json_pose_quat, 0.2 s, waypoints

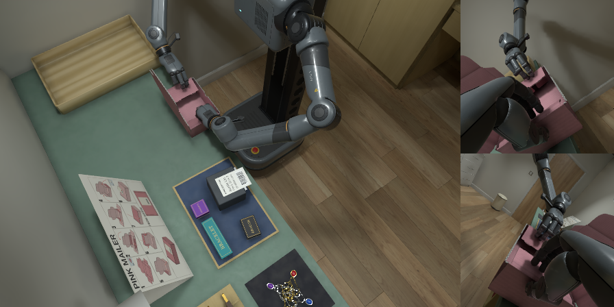R 418 -97 853, 2 35 -94, 7 94 35, 26, tips 16 26 123, 26 70 125, 6 67 123, -13 40 67. L 426 111 842, 0 -29 -96, 0 96 -29, 25, tips 17 -27 123, 25 -68 124, 6 -68 125, -13 -40 66. Base. Camera 778 801 2063, -25 -37 -90, -82 57 -1
{"right": {"position": [0.418, -0.097, 0.853], "rotation": [0.005, 0.034, 0.984, 0.176], "gripper": 0.026, "thumb": [0.016, 0.026, 0.123], "index": [0.026, 0.070, 0.125], "middle": [0.006, 0.067, 0.123], "ring": [-0.013, 0.040, 0.067]}, "left": {"position": [0.426, 0.111, 0.842], "rotation": [0.000, -0.001, 0.989, -0.148], "gripper": 0.025, "thumb": [0.017, -0.027, 0.123], "index": [0.025, -0.068, 0.124], "middle": [0.006, -0.068, 0.125], "ring": [-0.013, -0.040, 0.066]}, "base": [0.000, 0.000, 0.000]}

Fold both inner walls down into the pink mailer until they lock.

{"right": {"position": [0.418, -0.108, 0.833], "rotation": [-0.004, 0.030, 0.999, 0.038], "gripper": 0.028, "thumb": [0.017, 0.026, 0.123], "index": [0.026, 0.068, 0.124], "middle": [0.006, 0.071, 0.126]}, "left": {"position": [0.427, 0.123, 0.830], "rotation": [-0.003, 0.003, 0.999, -0.036], "index": [0.025, -0.068, 0.125], "middle": [0.006, -0.066, 0.124]}}
